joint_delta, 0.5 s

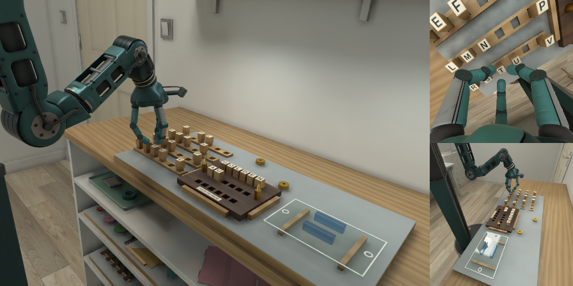R joints 29 2 123 6 -89 157, 374 -175 83, -10 -14 -99, -99 12 8, 25, tips 0 -20 153, 18 10 153, -18 10 153. Torso joints 752. Base. Camera -396 -437 402, 92 11 -37, 14 -99 6

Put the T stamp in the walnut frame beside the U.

R501488480503530491501i500501500m500500500 B500500500
